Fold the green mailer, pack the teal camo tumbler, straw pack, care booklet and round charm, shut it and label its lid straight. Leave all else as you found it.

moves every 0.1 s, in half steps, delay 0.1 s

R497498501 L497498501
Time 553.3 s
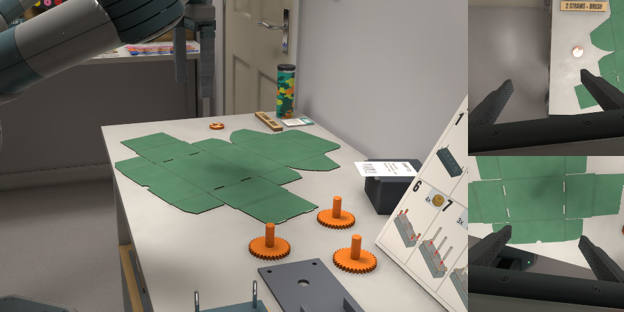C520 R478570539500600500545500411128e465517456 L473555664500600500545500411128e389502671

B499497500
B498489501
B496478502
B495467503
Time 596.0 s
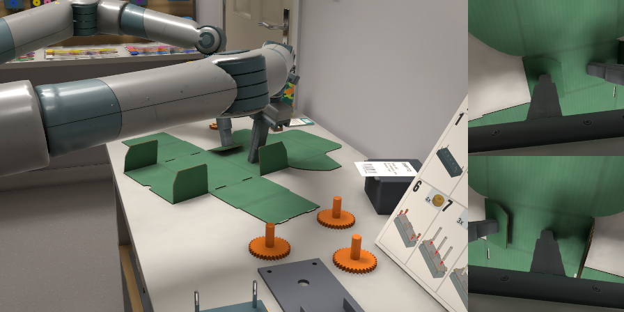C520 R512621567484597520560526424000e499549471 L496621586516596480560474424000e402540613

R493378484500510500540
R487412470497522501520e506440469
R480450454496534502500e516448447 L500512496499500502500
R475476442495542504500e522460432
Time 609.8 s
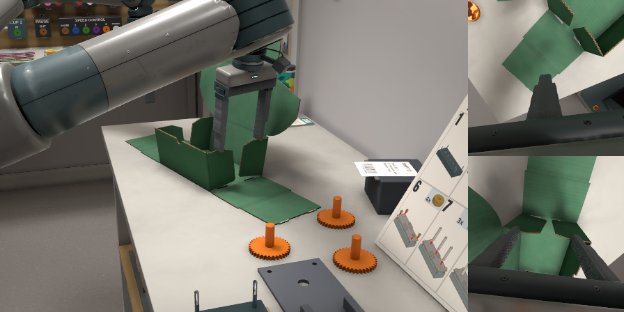C520 R502600536491599513422501437100e503519443 L446593595506600497506497400000e361525624

L469540554501452505500e473514507
L472558558501452505500
L474574561501452505500
L473584563501452505500
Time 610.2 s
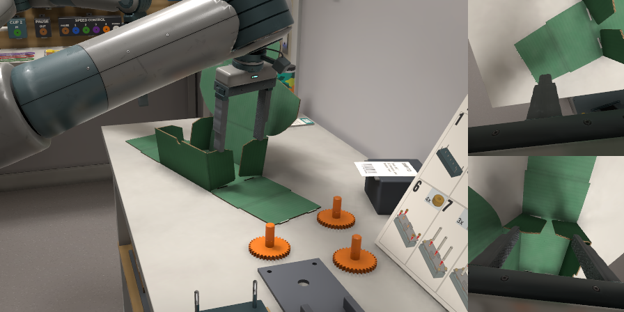C520 R502600536491599513422501437100e503519443 L441599603504600499533498405000e356527625

L474588566501452505500
R498520496500500500500 L476584562500454504500
L482560543501468503500
L492532523502482501500
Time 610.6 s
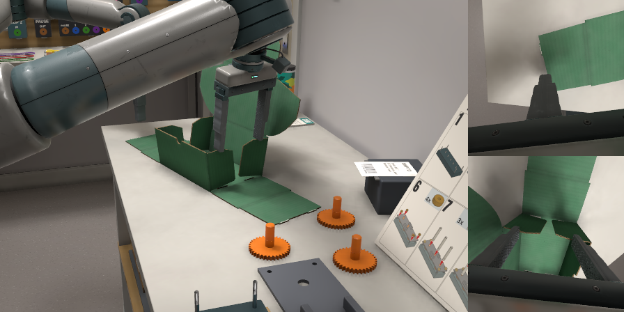C520 R502600536491599513422502437100e503519442 L436614615500600499559499419000e352535628

hold
L500500500
hold
hold
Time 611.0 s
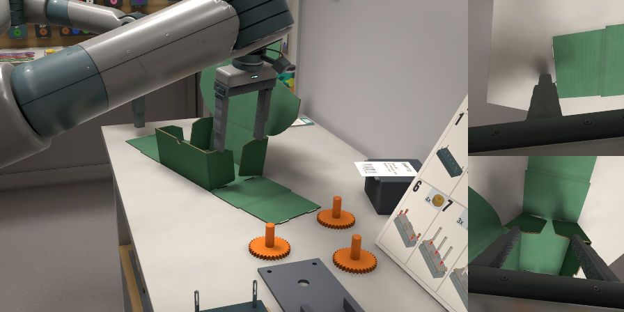C520 R502600536491599513422502437100e503519443 L435617617500600500563500423000e352536628

hold
hold
L502498497
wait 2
R496520495 L512524500500504500500
R494520494497500501493 L520546502500506500500e532512500
R493520492 L525546496
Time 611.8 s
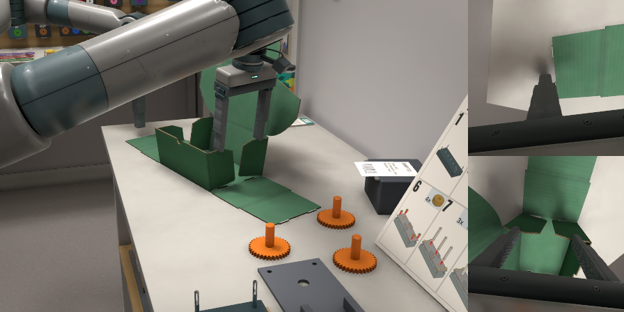C520 R502600536491599513422502437100e503519443 L436617617500600500563500422000e352536628

R495518493500500500493 L523524488
L515488486
L509462484
L510440483
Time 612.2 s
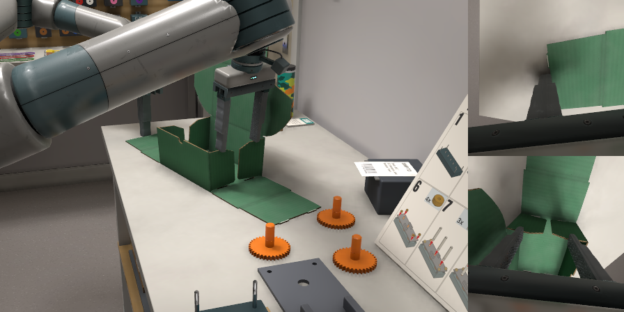C520 R502600535491599513422501437084e503519442 L439623616500600500561500421000e357537628

L516428477
L522424469493502496500e509468492
L526430462489502491500
L532440456481500485500
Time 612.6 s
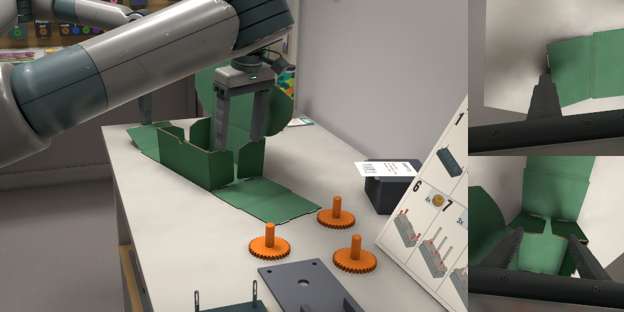C520 R502600535491599513422501437085e503519442 L441613614500600500561500421000e358533627

L535456451474500481500
L537478447469500478500
L538494446466500474500
L535480451465500473500
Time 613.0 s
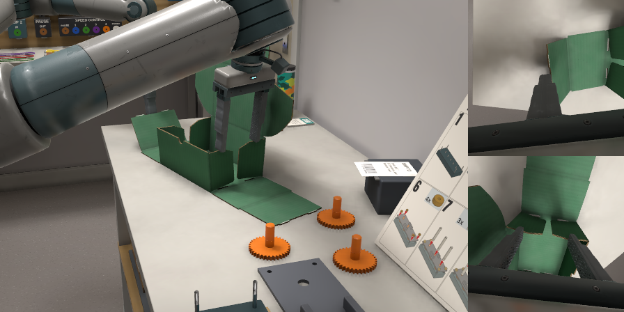C520 R502600535491599513422501437085e503519442 L446604608509599488560485421000e356532627

L531448453465500473500
L535418446466500474500e480506503
L544410431470500476500e498494499
L556422414478500483500e528486495
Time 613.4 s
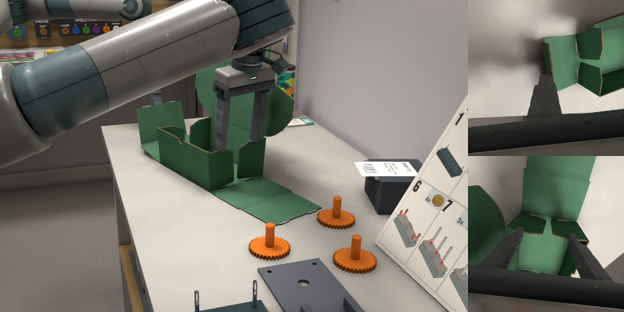C520 R502600535491599513422501437085e503519442 L451599600523593470556462426000e351536628

L564444403484500488525e553480491
L567474402e569478488
L564500408497500498540
L559522416498500499530
